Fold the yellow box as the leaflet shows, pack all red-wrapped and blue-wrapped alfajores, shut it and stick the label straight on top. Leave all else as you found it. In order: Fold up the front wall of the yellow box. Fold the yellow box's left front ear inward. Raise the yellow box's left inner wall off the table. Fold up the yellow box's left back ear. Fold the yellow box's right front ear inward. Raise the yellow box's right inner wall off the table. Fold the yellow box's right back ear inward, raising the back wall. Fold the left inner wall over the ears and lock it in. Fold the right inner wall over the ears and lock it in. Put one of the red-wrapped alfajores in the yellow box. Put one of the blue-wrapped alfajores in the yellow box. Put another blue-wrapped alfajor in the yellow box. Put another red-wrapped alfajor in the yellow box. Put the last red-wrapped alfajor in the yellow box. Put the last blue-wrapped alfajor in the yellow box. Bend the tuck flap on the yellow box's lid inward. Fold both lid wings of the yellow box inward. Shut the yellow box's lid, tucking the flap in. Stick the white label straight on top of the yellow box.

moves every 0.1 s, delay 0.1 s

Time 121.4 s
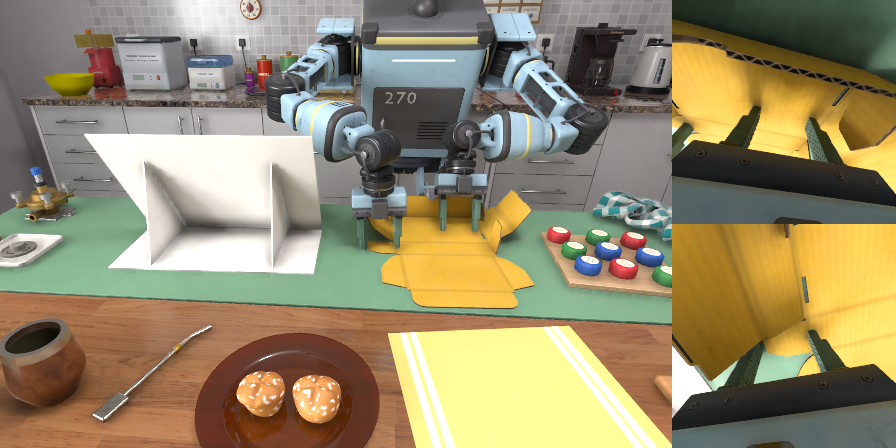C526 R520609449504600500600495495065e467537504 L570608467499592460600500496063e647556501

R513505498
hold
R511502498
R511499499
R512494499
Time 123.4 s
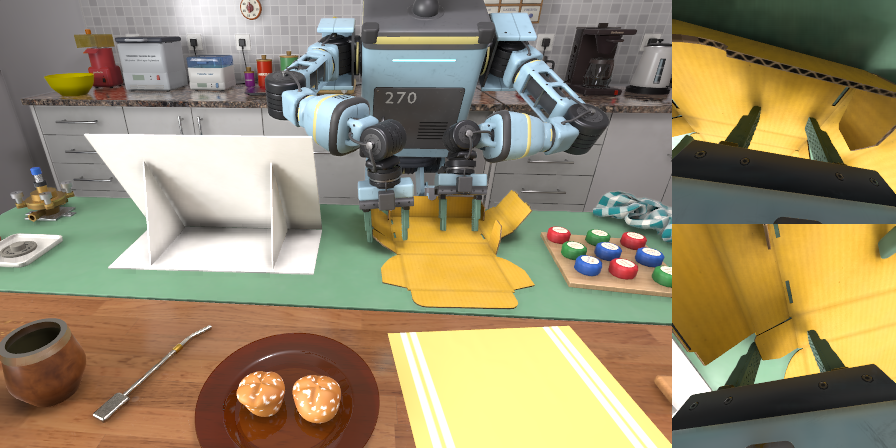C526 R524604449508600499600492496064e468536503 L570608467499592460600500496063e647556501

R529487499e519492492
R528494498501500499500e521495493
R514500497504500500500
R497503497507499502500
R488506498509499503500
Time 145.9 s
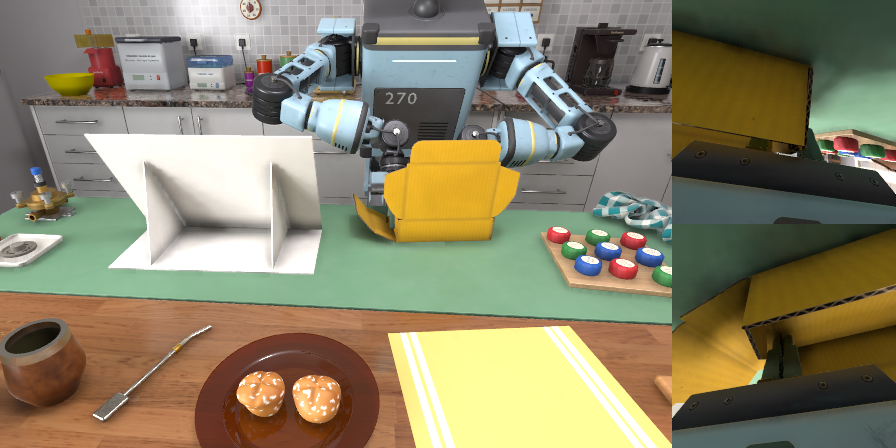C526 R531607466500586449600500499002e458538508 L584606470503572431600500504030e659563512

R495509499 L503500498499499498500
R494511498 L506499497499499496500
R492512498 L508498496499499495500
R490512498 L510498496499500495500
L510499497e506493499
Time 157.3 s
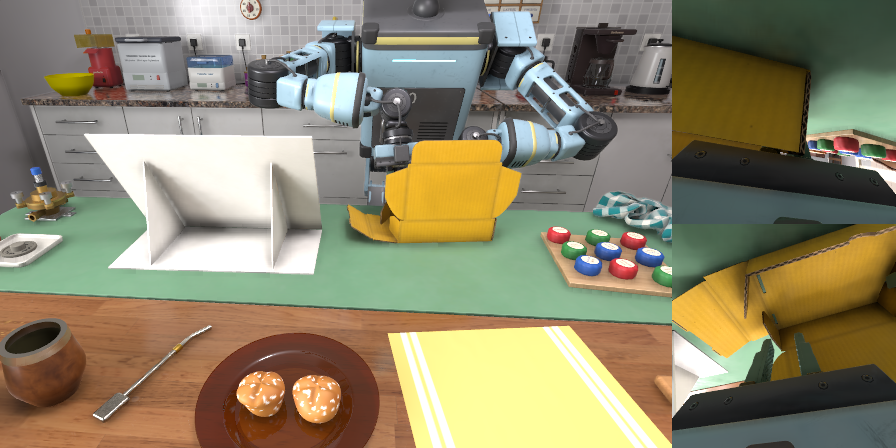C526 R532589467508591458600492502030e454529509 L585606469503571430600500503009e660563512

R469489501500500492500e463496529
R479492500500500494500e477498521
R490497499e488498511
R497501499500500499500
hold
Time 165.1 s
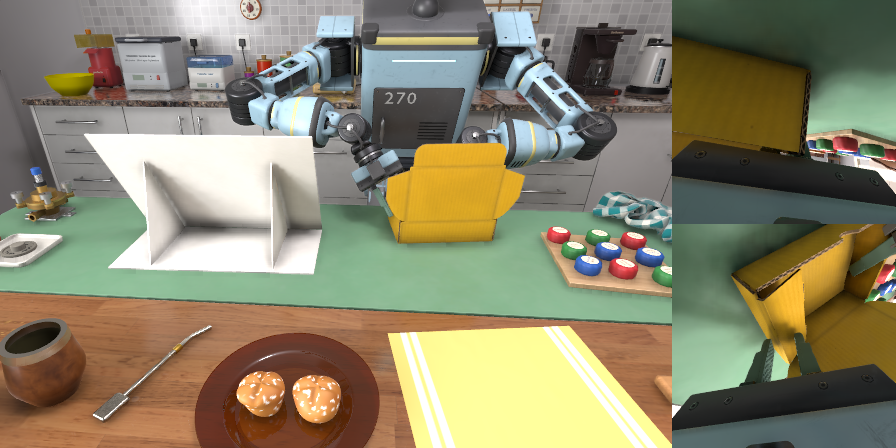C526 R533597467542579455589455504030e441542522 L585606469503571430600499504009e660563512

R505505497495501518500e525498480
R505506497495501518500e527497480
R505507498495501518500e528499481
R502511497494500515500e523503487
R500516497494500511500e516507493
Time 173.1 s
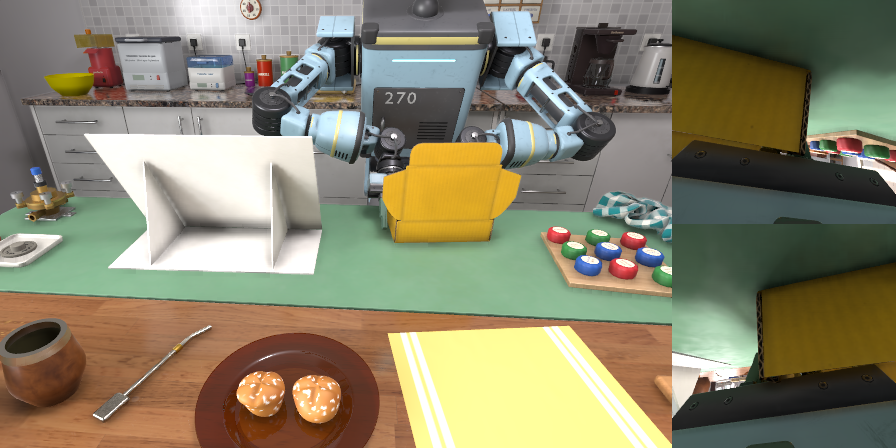C526 R530606466499573431600506504030e457547512 L584606469502571430600500503009e659563512

R488501498e492497503 L508510500
R485502498 L510510500
R485504498 L512510500
R487504498
hold
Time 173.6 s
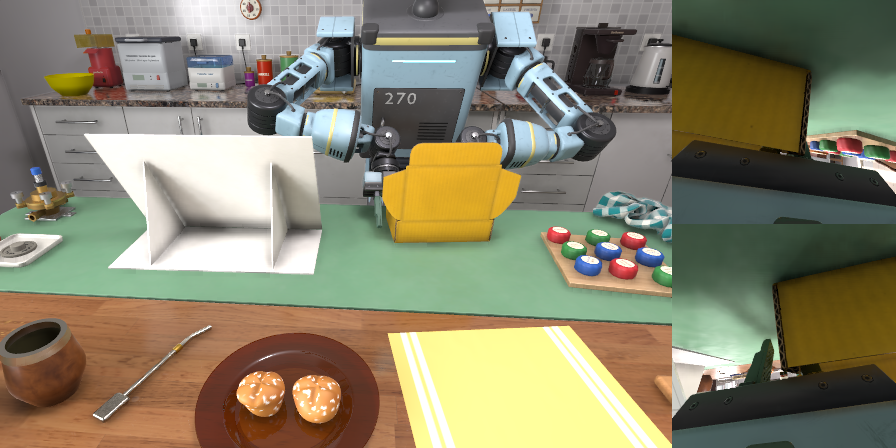C526 R527605466500571430600505504031e454546513 L584606469502571430600500503009e660563512

hold
R489507497
R490511497
R490514497 L511510500
R491518498 L510510500
R492520498 L509510500
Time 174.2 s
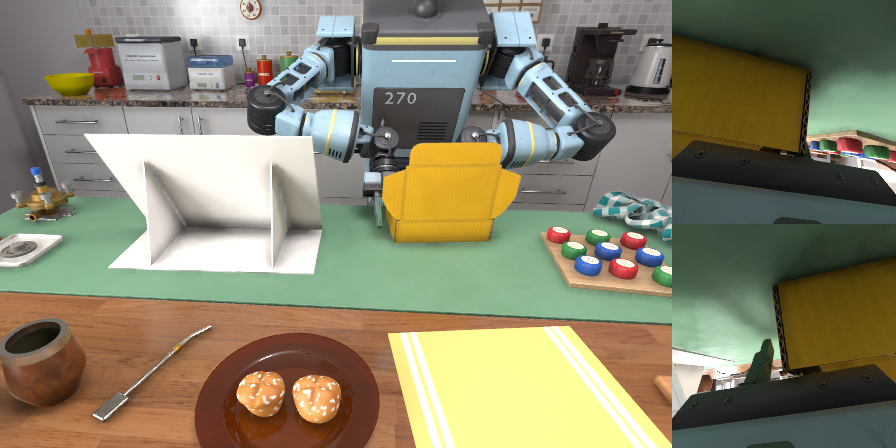C526 R527605466501570429600504504031e453546514 L584606469502571430600500502009e660563512

R492521498 L508510500
R492520498
hold
R492519497
hold
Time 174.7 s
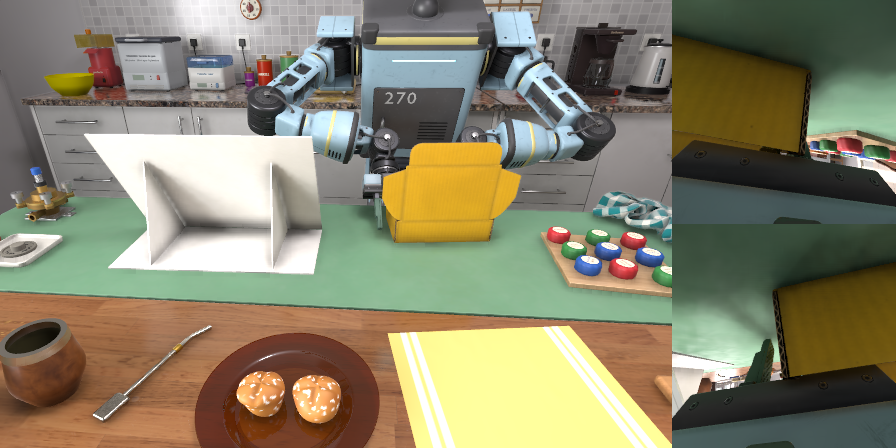C526 R527607467501572430600503505031e453547514 L584606469502571430600500502009e660563512

hold
R498510498 L506506500500499499540
R503502500e510502495 L504501500500499499540
R505494500 L503491500500499499540e501493496
R506487500 L501479501500500500534
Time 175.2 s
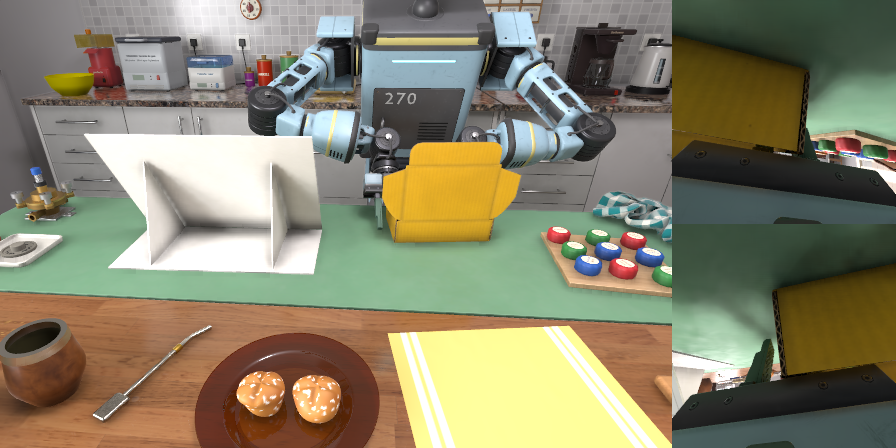C526 R527607467499573432600505504030e454546513 L584606469503572430600499503026e660563512

R504476504499501500500 L500467508505500500500
R502469510504501498500 L503461515510501500500
R498467514507500497500e489479500 L517470513514506499500e521475499
R493469516510498497500e483476503 L534484507517511497500
R484477513511495498500e475477511 L543494501518514496500
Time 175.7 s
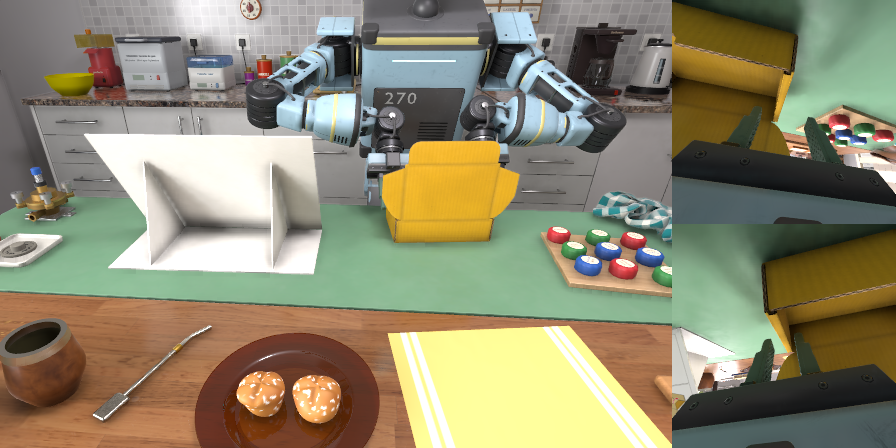C526 R529593471500576434600502503030e453540512 L588590474501580440600498499060e664555509

R474485510511492500500e468479519 L545500495518516496500
R468489509510491502500e467480523 L544503486518516496500
R468491509510491502500e468481525 L541507478518515496500
R469491507510491502500 L537510467517515496500
R471492507509491502500 L533512462516515497500
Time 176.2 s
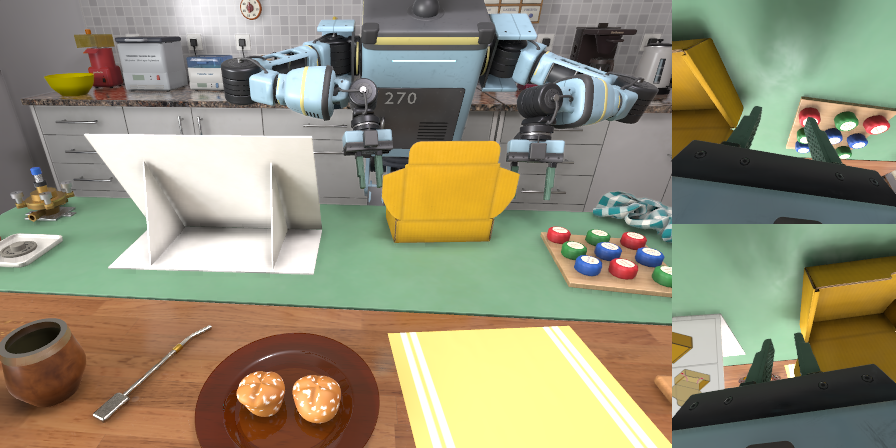C526 R515584477508587451598501517030e437528522 L611590468495596471595496470060e683540519

R476494505507493501500 L524509468512511498500
R483496504506495501500 L516507478508508498500
R492498502 L508504489
hold
R500500500
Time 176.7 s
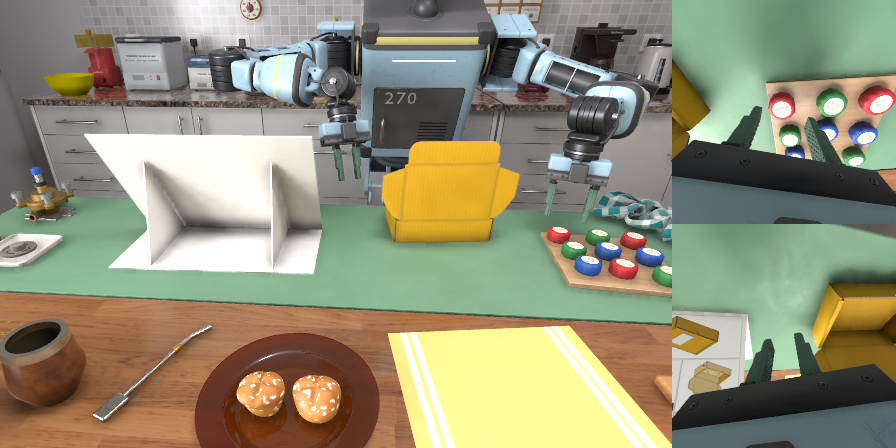C526 R504581480511592464596500529030e429524531 L622594454495599491588500453060e679539514

hold
hold
hold
R500501501
hold
hold
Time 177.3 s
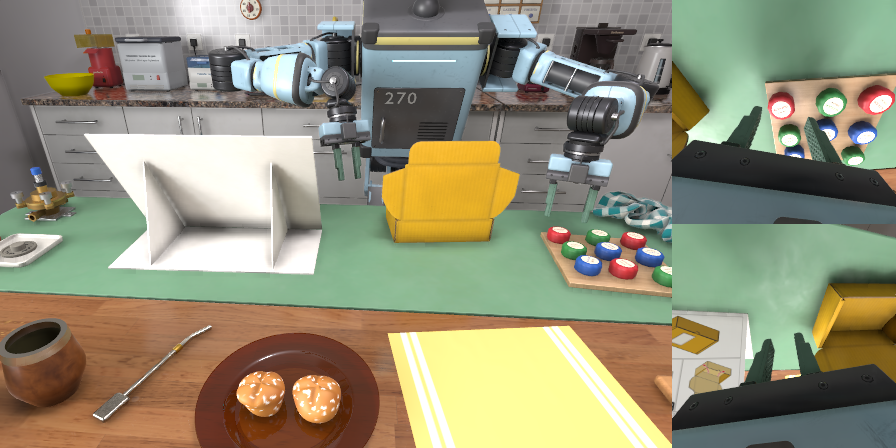C526 R504581480511592464596500528030e429524531 L623594454496599491588500453060e679539514

R499500500
hold
R500500500
L500504499
L499510498
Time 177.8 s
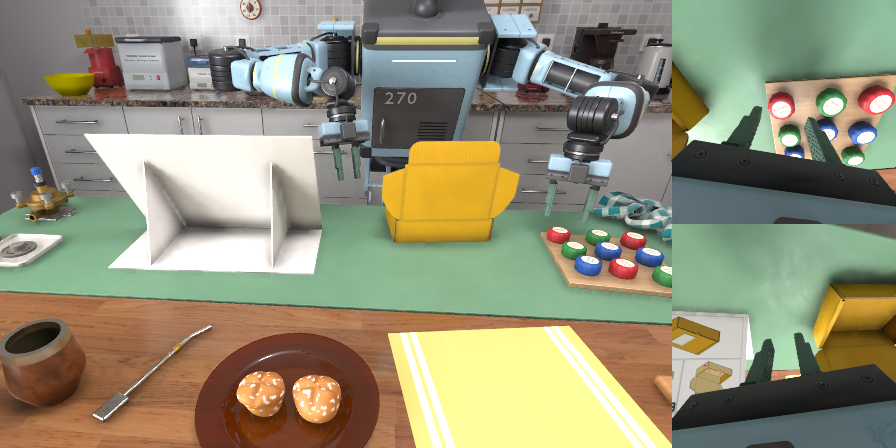C526 R504581480511593464596500528030e429524531 L623594454496599491588500453060e679539514

L498517498
L498521498
L499520499
L500518500
L500512500
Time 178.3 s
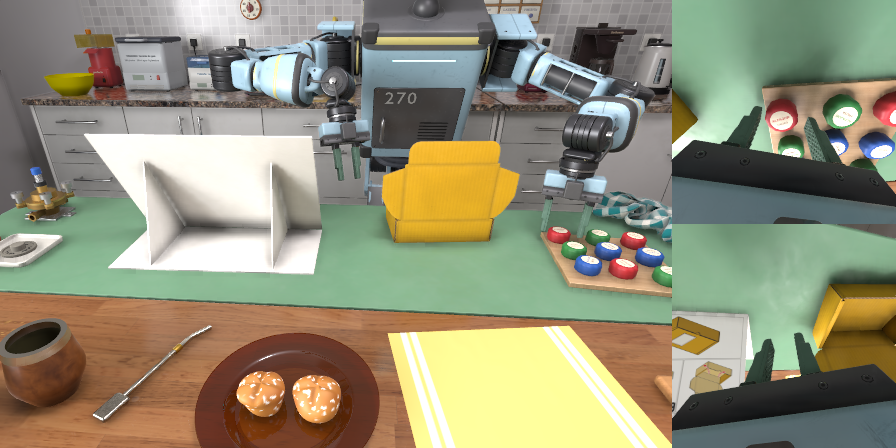C526 R504581480511593464596500528030e429524531 L622603453496599491588500453060e677542514

L500506500
hold
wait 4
L500499501
hold
hold
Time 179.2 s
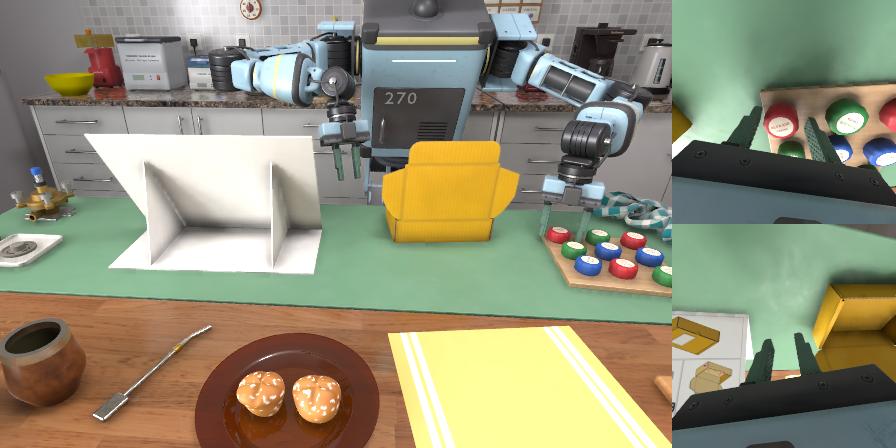C526 R504581480511593464596500528030e429524531 L622606453496599491588500453060e677544514

hold
L500500500500500500497
L500500500500500500496
hold
L500500500500500500497
hold
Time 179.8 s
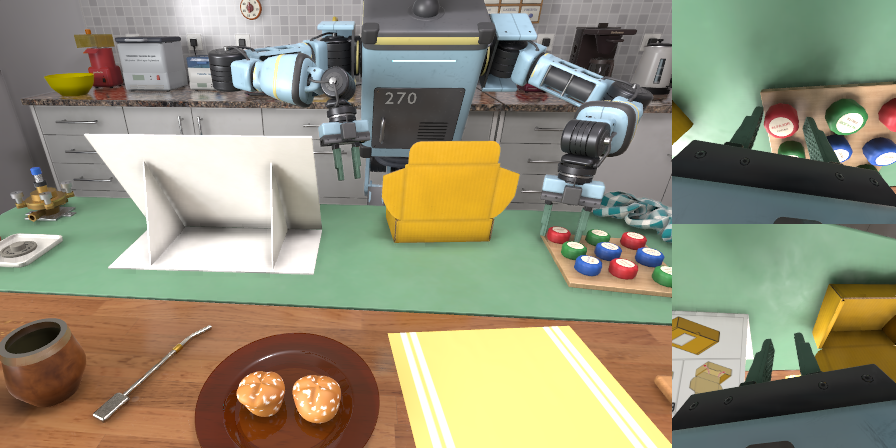C526 R504581480511593464596500528030e429524531 L622605453496599491588500453056e677544514

L500500500500500500497
hold
L500500500500500500497
hold
L500500500500500500497
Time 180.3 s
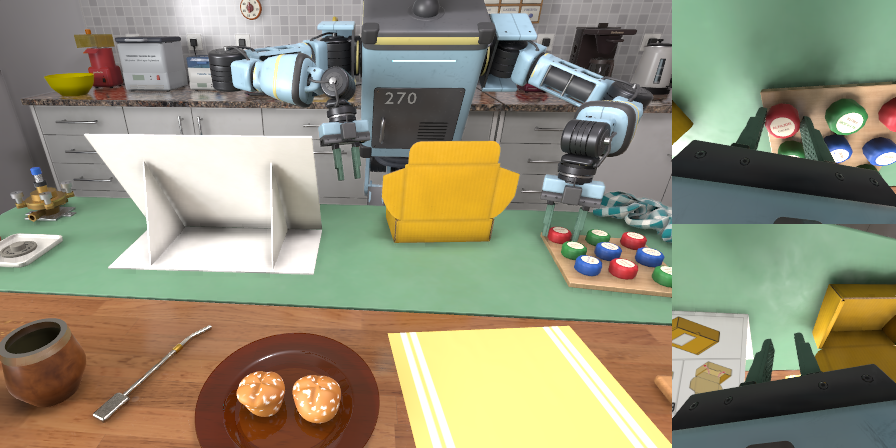C526 R504581480511593464596500528030e429524531 L622605453496599491588500453047e677544514

hold
L500500500500500500497
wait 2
L500495500
L500485500
L498472503
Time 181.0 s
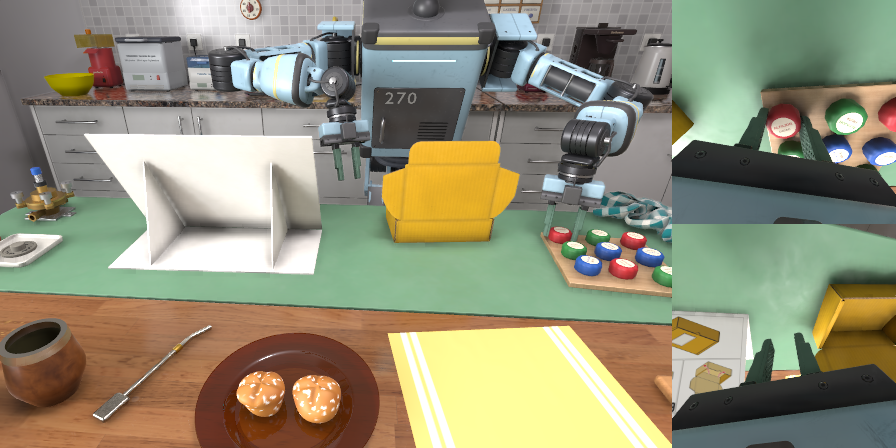C526 R504581480511593464596500528030e429524531 L622605453496599491588500453044e677544514

L495463510501501500500
L487466522e505487500
L476480538500502500500e506492503
L465492544500503500500
L456497540500504500500
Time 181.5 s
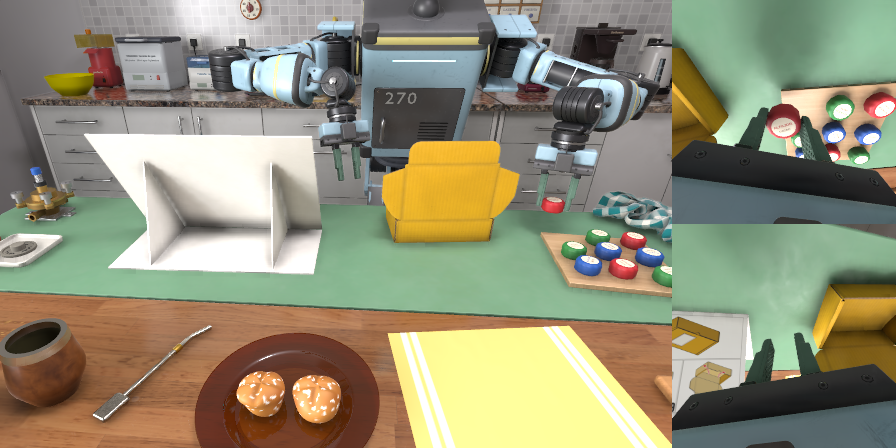C526 R504581480511593464596500528030e429524531 L616589463495599491587500451044e680538515

L447500528500504500500
L441501516501503500500
L438502507501502500500e452508469
L438502502500502500500e448505471
L438501500500503500500
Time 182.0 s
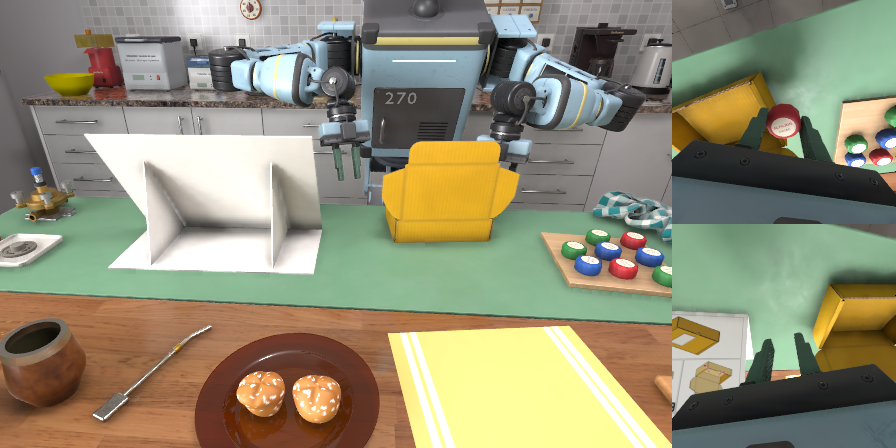C526 R504581480511593464596500528030e429523531 L587589476495600491584499446044e663543503

L439502500501503500500
L439501500500503501500
L442502501
L451501501500502500500
L465501500e467496496
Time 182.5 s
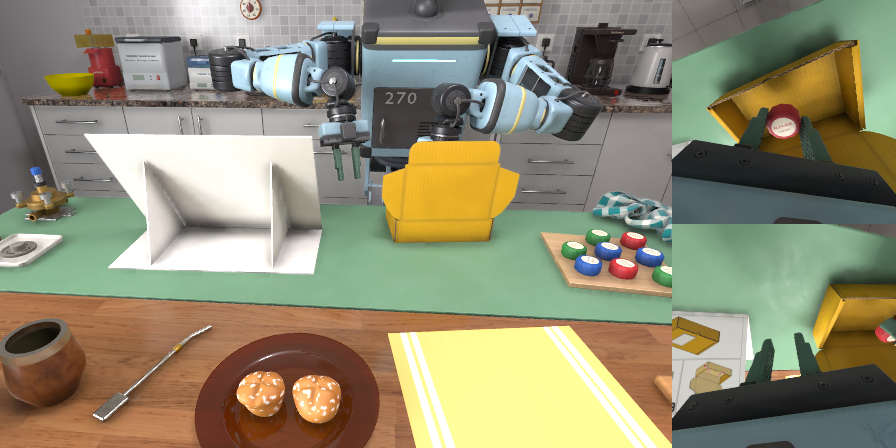C526 R504581480511593464596500528030e429523531 L554590477495600492582499442044e632545494

L479500500500501501500
L492500500
hold
hold
hold
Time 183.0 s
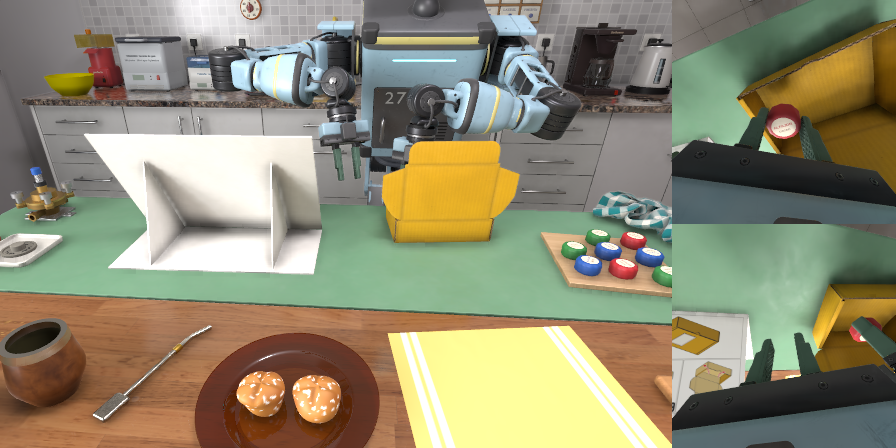C526 R504581480511593464596500528030e429523531 L543590477495600492581500441044e622544493

L501511500
L501523500
L502531500
L501533500499500500500
L500527500
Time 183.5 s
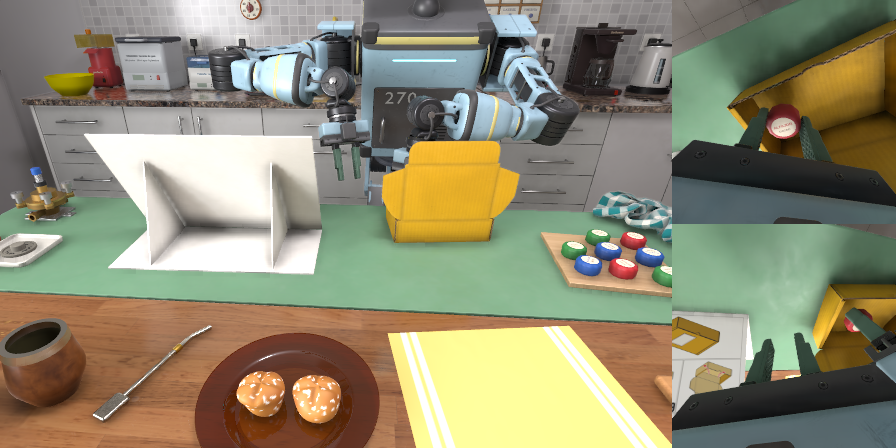C526 R504581480511593464596500528030e429523531 L544599477494600492581500441044e623549494

L499518500
L500509500
hold
hold
L500500500
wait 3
